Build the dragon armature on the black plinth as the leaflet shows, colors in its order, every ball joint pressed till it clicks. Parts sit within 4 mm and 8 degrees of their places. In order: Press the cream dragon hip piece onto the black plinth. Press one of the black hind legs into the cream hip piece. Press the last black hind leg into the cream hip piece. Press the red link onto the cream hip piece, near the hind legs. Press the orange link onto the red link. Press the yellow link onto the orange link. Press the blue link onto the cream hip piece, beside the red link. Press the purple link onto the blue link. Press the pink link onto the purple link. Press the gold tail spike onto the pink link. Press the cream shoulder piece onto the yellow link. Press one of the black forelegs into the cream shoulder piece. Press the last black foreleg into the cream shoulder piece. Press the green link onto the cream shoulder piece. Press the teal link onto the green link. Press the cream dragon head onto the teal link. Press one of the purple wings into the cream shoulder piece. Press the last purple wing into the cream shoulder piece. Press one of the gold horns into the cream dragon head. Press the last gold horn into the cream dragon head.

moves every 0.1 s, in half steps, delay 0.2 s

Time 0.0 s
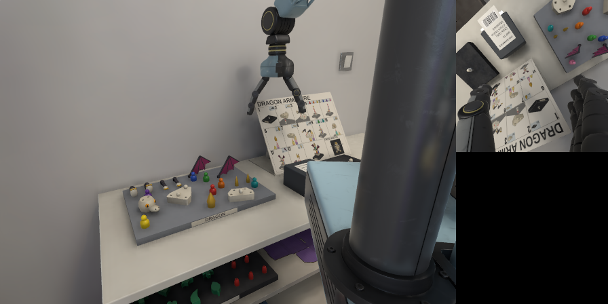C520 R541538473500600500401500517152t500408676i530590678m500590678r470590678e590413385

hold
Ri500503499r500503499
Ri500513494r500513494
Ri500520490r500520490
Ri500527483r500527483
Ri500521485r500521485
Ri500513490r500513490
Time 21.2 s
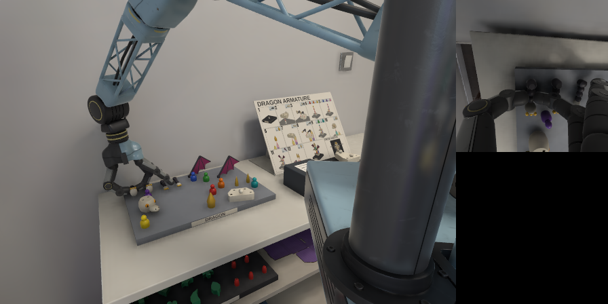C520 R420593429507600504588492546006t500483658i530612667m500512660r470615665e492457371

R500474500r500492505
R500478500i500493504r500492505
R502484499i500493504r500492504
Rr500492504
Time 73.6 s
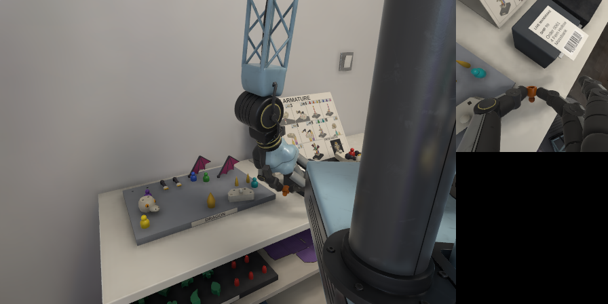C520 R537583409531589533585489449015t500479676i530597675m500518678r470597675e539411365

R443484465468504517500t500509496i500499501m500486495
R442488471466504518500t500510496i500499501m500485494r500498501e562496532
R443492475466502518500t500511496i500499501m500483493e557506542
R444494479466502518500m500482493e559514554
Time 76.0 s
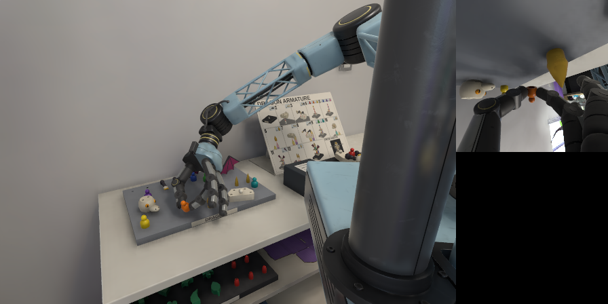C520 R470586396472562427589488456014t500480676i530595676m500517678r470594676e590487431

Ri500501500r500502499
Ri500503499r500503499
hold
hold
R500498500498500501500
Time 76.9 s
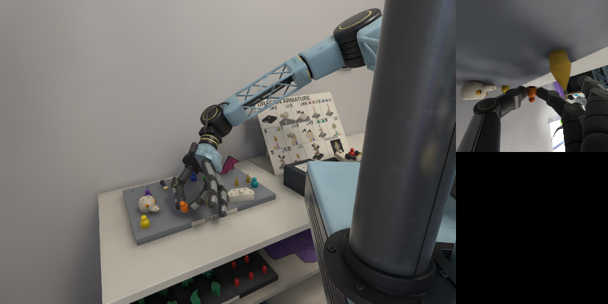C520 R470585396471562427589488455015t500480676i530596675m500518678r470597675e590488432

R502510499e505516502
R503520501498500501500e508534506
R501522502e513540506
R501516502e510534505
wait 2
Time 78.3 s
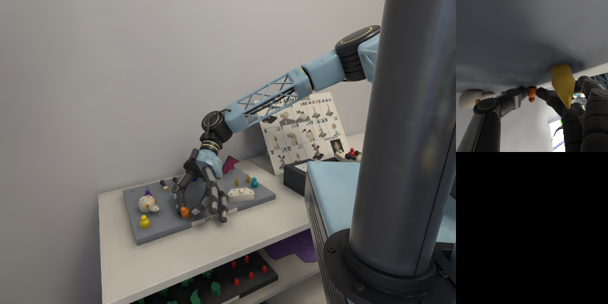C520 R470590396471561426589488455015t500480676i530596675m500518678r470597675e593498433

Rt500499500i500499500m500501500r500499500
R499502498i500499500r500499500
Rt500499500
Rt500498500m500500499
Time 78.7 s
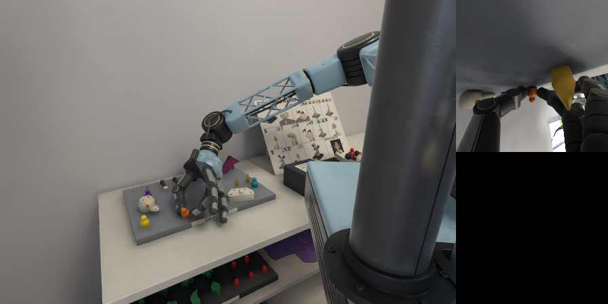C520 R470590396471561426589488455018t500479675i530596675m500520679r470597675e594500433

Rt500495500m500502499
Rt500491501i500509495m500507500r500509495
Rt500488501i500516491m500508500r500516491
Rt500488501i500516490m500505500r500516490
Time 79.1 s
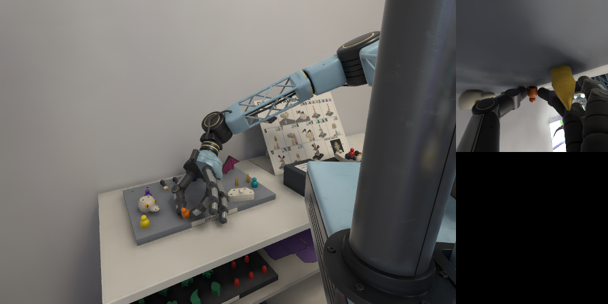C520 R470590396471561426589488455022t500477675i530598674m500523678r470599674e594500433

Rt500489501i500514491r500514490
Rt500490501i500511492r500511492
Ri500508494r500508494
Rt500493502i500507495r500506496
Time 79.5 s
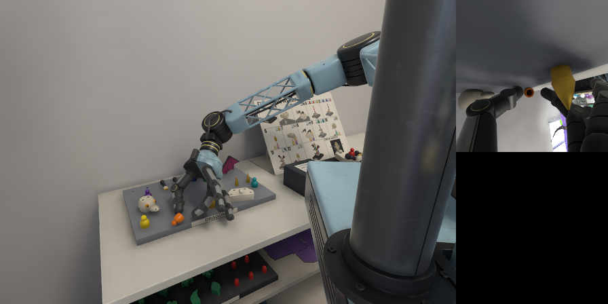C520 R470590396471561426589489456035t500469675i530617663m500527678r470618662e594500433

R501502502r500504497
R502498506t500495502e506506500
R505494513t500496502e513512500
R507488519t500498501e519522500
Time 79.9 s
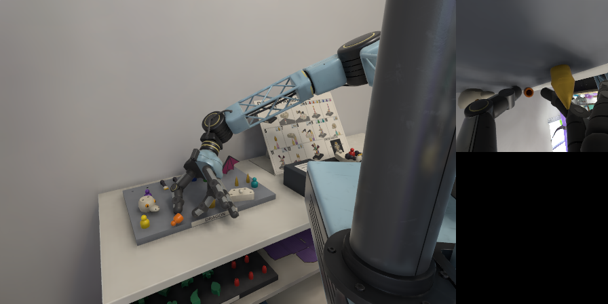C520 R470590396471561426589489456038t500466676i530624657m500527678r470624657e595501433

R510480522t500503500e525532500
R510478524t500506499e529536498
R511480526t500506499e523534499
R509484520e516530499
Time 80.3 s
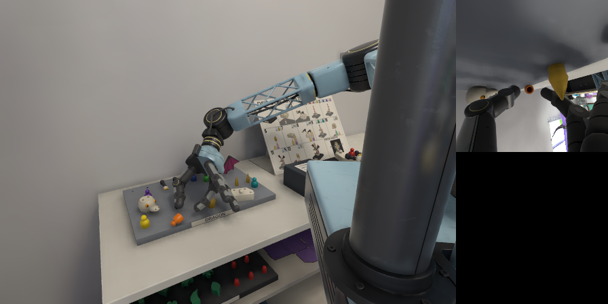C520 R472587401471561427589488455038t500466677i530624657m500527678r470625657e600506433

R505486513
Re508518499
hold
hold
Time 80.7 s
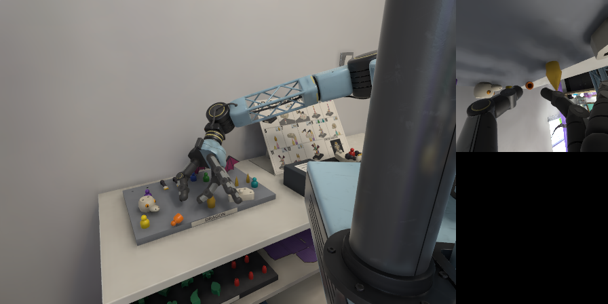C520 R473584404471561427589488455034t500470676i530624657m500527678r470625657e602510433

hold
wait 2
R495492491507500496500
R490486482516502490500
R488482477526502485500
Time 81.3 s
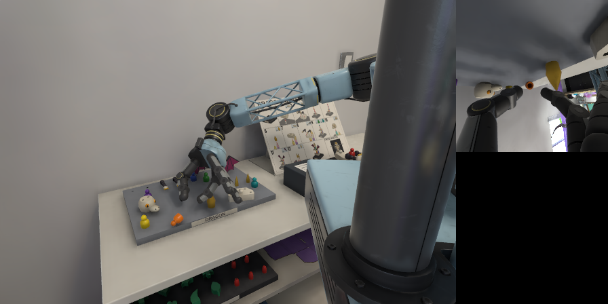C520 R473584404471561427589488455034t500470676i530624657m500528678r470625657e602510433

R489488481531502481500
R490490484535504478500
R490492484535504478500
R492490484535502478500
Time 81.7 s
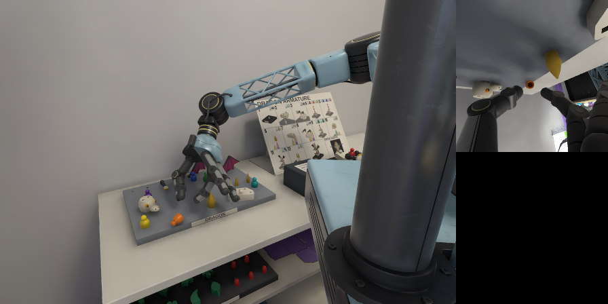C520 R471582400478576439587487452034t500470676i530624657m500528678r470625657e594490432

R492492484535502478500
R490494484535502478500
R490494484535502478500
R492496484535502478500
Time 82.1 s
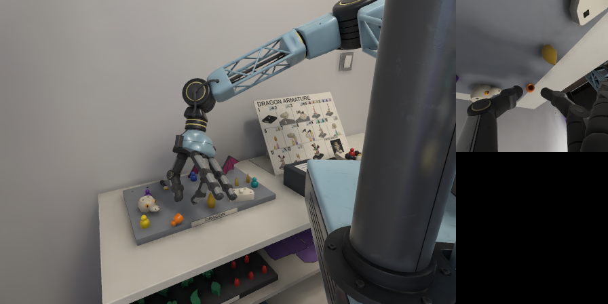C520 R469581397489591460583486447034t500470676i530624657m500528678r470625657e580468426

R490496484535502478500
R490496484535500478500
R490496484535500478500
R492496484535500478500
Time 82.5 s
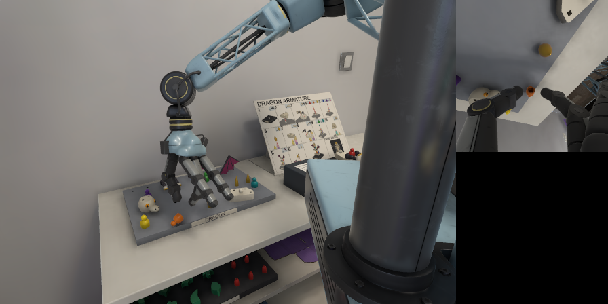C520 R468581395503598483581488442034t500470676i530624657m500528678r470625657e562451416

R492496484535502478500
R490498484535500478500
R490500484535500478500
R490500484535500478500
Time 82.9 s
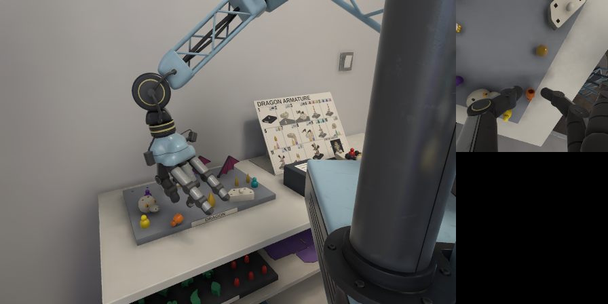C520 R467580392518598506579490439034t500470676i530624657m500528678r470625657e543442404

R492500484535500478500
R490502482534500476500
R490502482536500475500
R489504481536500475500
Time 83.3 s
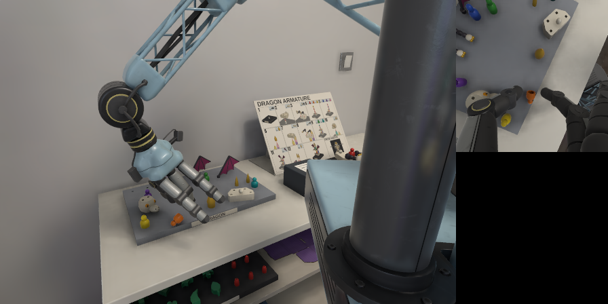C520 R465580390531590529577493437034t500470676i530624657m500528678r470625657e524441393

R491504480534498476500
R491508480529498479500
R492510482522500484500
R494508487514500491500
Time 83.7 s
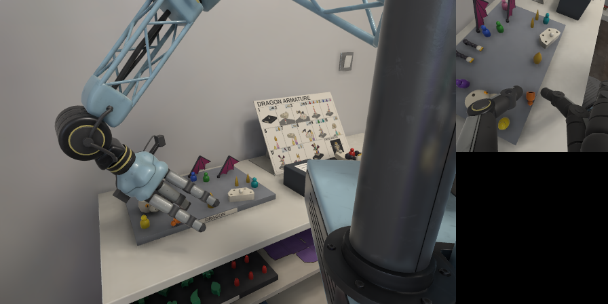C520 R463580386544575549577496436034t500470676i530624657m500528678r470625657e507447382

hold
hold
hold
hold
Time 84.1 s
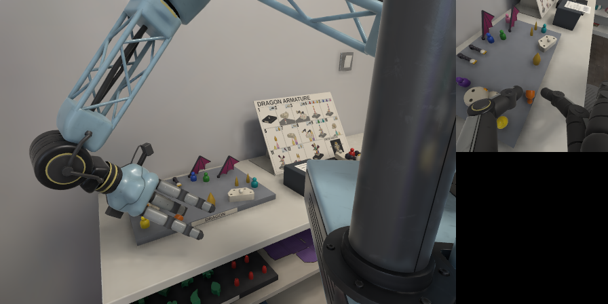C520 R462581385548568555577497436034t500470676i530624657m500528678r470625657e501450379

R501500504502510493500
R503504508505520490500
R500518506505518490500
R501528504
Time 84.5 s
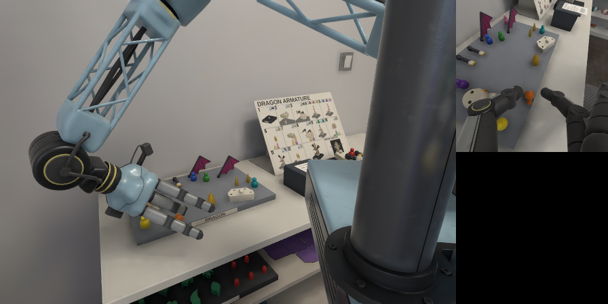C520 R463582385554566552572495431034t500470676i530624657m500528678r470625657e499453379

R502534499
R502534499
R502530499
R500522500
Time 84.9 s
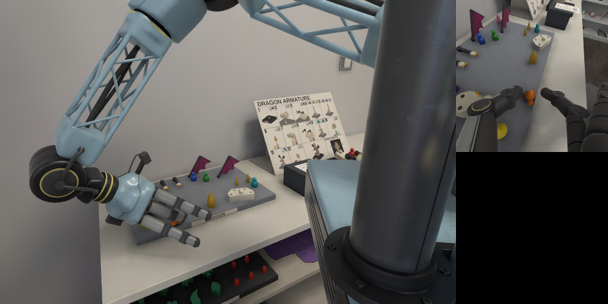C520 R463588386557564551570495428034t500470676i530624657m500528678r470625657e496459379

R500512500
R500508500
hold
hold
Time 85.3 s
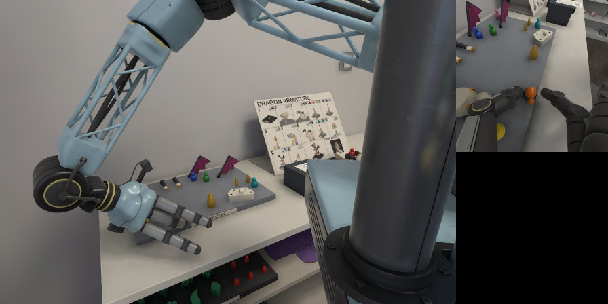C520 R463591386557564552570495428034t500470676i530624657m500528678r470625657e495461379

R500504500498500501500t500502500m500498500
Rt500505500m500495500
hold
Rt500505500m500495500
R503504497t500505500m500495500
Rt500506500m500495500
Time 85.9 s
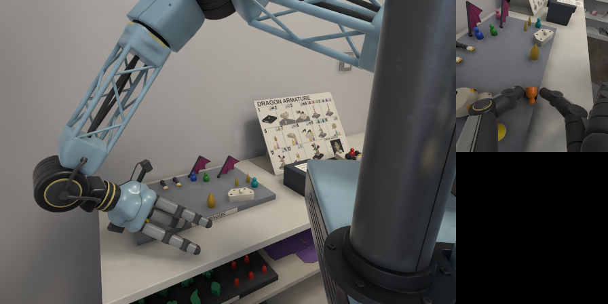C520 R462591386557564552570496428028t500472676i530624657m500523678r470625657e495461379

Rt500506500m500495500
Rt500506499m500495500
Rt500502499m500499499
Rt500506498i500499501m500493497r500499501
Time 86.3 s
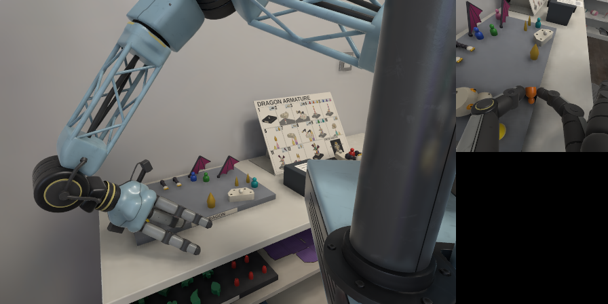C520 R462591386557564552570496429020t500475677i530624657m500518678r470625657e495461379

Rt500510496i500495504m500486494r500495505
Rt500513495i500492507m500483493r500492507
Ri500492506r500492507
Ri500492506r500492506
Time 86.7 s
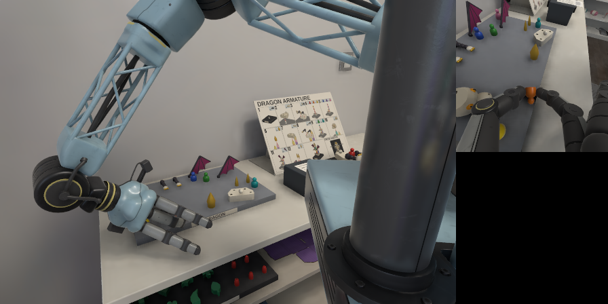C520 R462591386557564552570496429017t500476676i530621660m500516677r470622660e495461379

Ri500492506r500492506
Ri500492505r500493505
Ri500492505r500493504
Ri500493504r500497502
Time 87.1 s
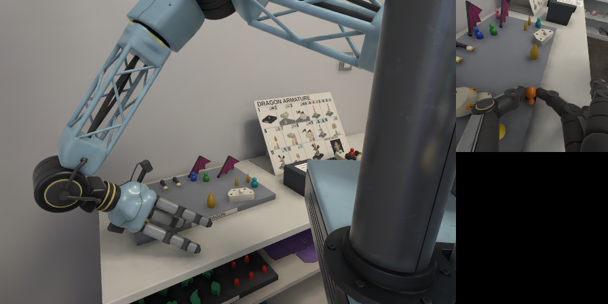C520 R463591386557564552570495429016t500477675i530612668m500516677r470612668e495461379

R502500499i500493504r500496502
R502494499i500494503r500495503
R502486499
R500480500t500508498i500496502m500489496r500496502
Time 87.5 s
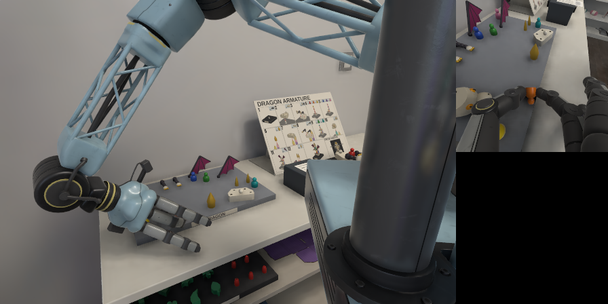C520 R463591386557564551570495429016t500477675i530602673m500516677r470605672e495461380

R502472499t500505499i500496502m500494498
R503464501i500497501
R508454504501500502500i500499500r500499500
R514444510501502504500r500499500
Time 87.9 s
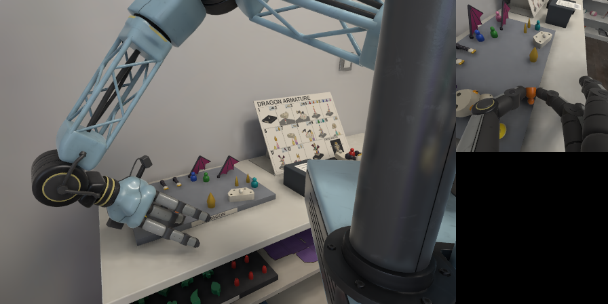C520 R463587386557564551570495429017t500477676i530597676m500517678r470600674e497457379

R525432519503504509500
R542418530504506518500i500501499r500498501
R559414541504506524500
R570418550505508526500e618398499
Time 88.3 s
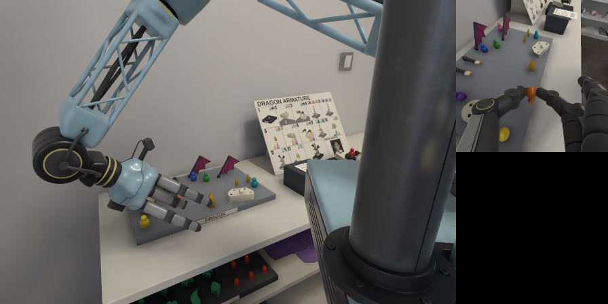C520 R466575388555566551569499428017t500477676i530597675m500517678r470599674e507443379

R574428555507508525500e621406494
R579436557507508525500
R582440559507508525500
R584448560504508524500
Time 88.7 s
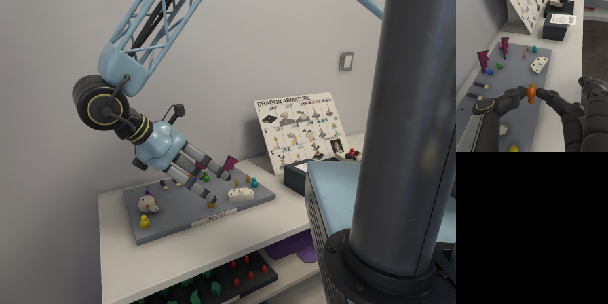C520 R479560399544573552564514425017t500477676i530597675m500517678r470598675e531423378

R585454564504508524500
R587458563504506524500
R590460564507506525500m500492497
R590464564507508525500i500499501r500499500
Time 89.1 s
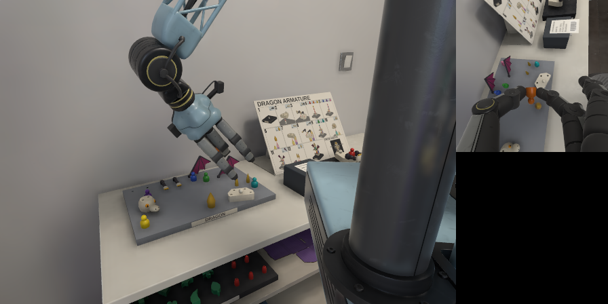C520 R496550411533579552556527422017t500477676i530597675m500517678r470597675e554408371

R590468566507508525500
R592472565505506526500
R592474565507506525500t500506498m500491497r500499500
R592478565507506525500t500508497i500499501m500489496
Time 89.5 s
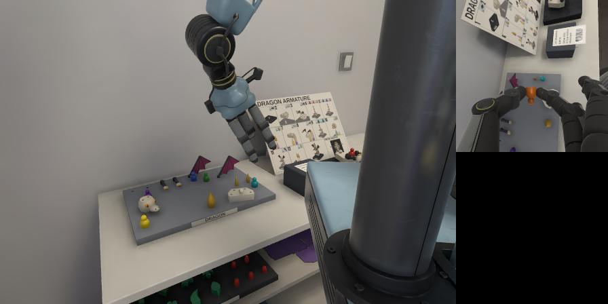C520 R513543425522581554547540421017t500477676i530597675m500517678r470596675e571398358

R592482565507508525500t500509497m500487495r500499501
R593484567505508526500t500510497i500498501m500486495
R586488559505506521500t500511497m500484494
R570492550504504518500t500511496m500483493
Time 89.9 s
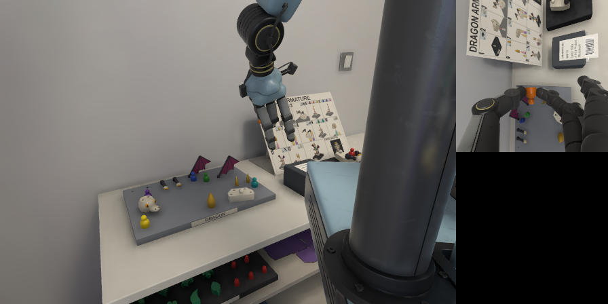C520 R531539439510582556534550421016t500477676i530596676m500517678r470596676e581394348

R545496531504502511500
R520498516502502506500t500507498m500488496r500499500
Rt500506498m500490496
Rt500504499m500492498
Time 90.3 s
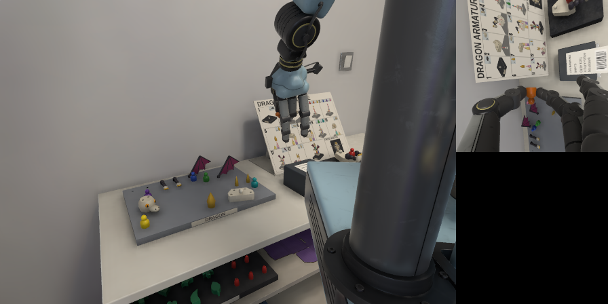C520 R543538448502582558526555421016t500478676i530594677m500517678r470595676e585393346

Ri500502499m500492497r500502499
R502500499501500502500r500503499
R510504509500502506500i500502499
R522512522498506513500
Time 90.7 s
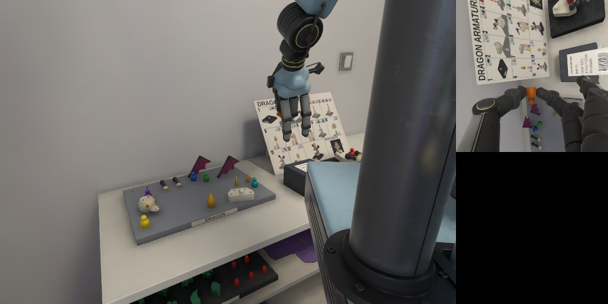C520 R543538448502582558526555421017t500477676i530595676m500518678r470595676e585393346

R538520538495510521500
R552528548493514528500t500505498m500491497
R567528553492518532500t500507497m500489496r500499500
R574530549493518534500t500508497i500499500m500488495
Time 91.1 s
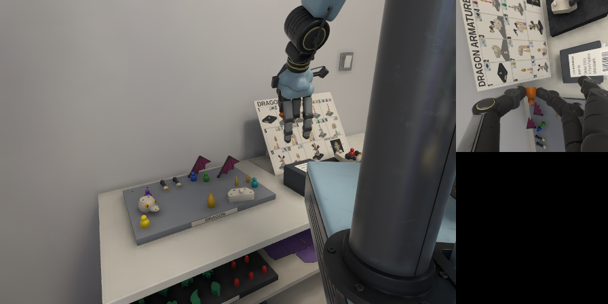C520 R548540453496583556516556419017t500477676i530596676m500517678r470597675e589395351

R571524541494516532500t500509497m500486495r500498501e570520537
R565520530495512527500t500510497m500484494
R562516525496512525500t500509497i500499500m500485494e580522523
R567518523495514527500t500508497m500487495e585526519
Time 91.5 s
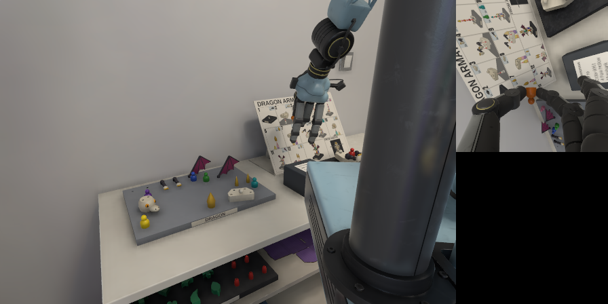C520 R561546462484584552494552415016t500478676i530595676m500517678r470596676e601399359

R577520522493516530500t500509497m500486494e582528518
R590520522495516534500t500510496m500484493e573526515
R596520515495516535500t500511496m500483493e568528513
R604520508493518536500e570528508
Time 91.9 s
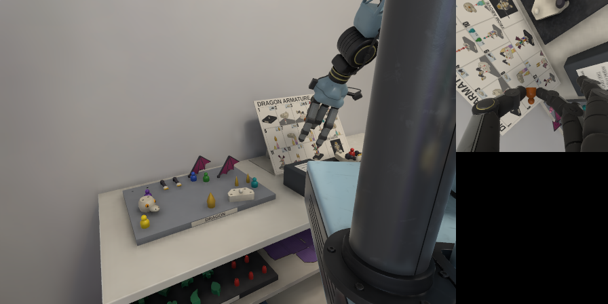C520 R576550467473582551476545414016t500478676i530594676m500517677r470595676e616404363

R608520501492518537500
R609520490492518537500
R611518483493518536500
R612516474493518536500
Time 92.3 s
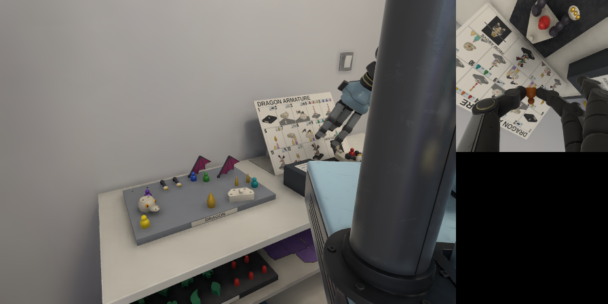C520 R596554469459576550455532416016t500478676i530594676m500517677r470595676e630410365

R611516466493518536500
R610516458493516536500
R610514450493516536500
R599520449493514536500
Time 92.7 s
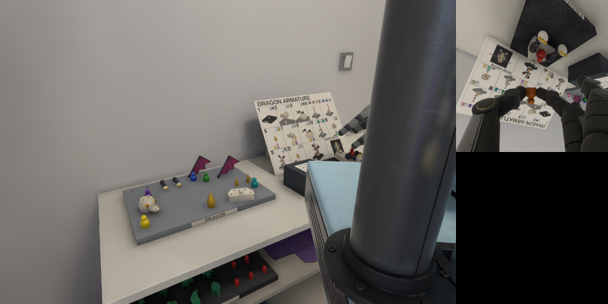C520 R618557464448567552439514422016t500478676i530594676m500517677r470595676e644416363

R581530453495514534500
R549550470498510524500
R515566495e560560513
R489576510e547560526
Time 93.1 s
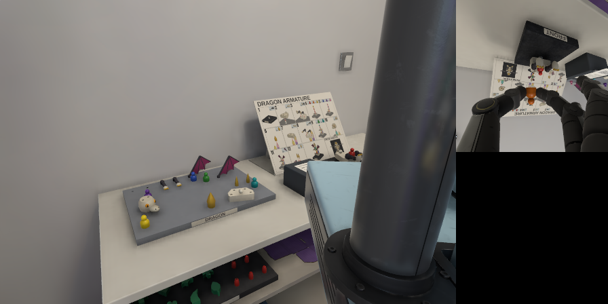C520 R636562455439556555430494428016t500478676i530594676m500517677r470595676e659425360

R484578514t500509497m500485494e538558529
R492568507t500511496m500483493e530552526
R497556503e525544519
R498540501e519532512
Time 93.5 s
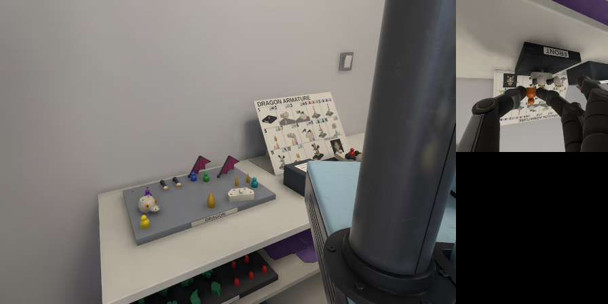C520 R635576456437554556430493429016t500478676i530594676m500517677r470595676e668438366

R497528499t500507498i500500501m500488496r500499500e513520508
R500514500t500504499m500493498e506510504
R500504500498500501500i500501500r500501499e501504502
R500500500i500502499m500492497r500503499
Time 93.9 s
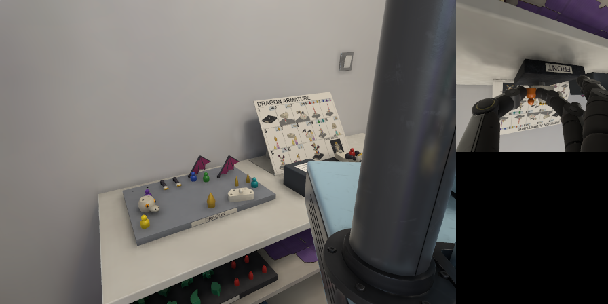C520 R635584456438554556430493429016t500478676i530595676m500517678r470594677e671443368

Rr500503499
hold
hold
R496508501
